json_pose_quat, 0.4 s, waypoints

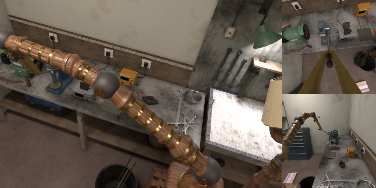R 1180 -194 359, 4 -42 -90, -100 -2 -4, 0. Camera 329 622 1227, 13 -71 -69, -95 -29 12
{"arm": {"position": [1.180, -0.194, 0.359], "rotation": [0.139, 0.695, -0.685, 0.168], "gripper": 0.000}}

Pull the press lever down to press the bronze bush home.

{"arm": {"position": [1.180, -0.184, 0.338], "rotation": [0.138, 0.696, -0.685, 0.166]}}
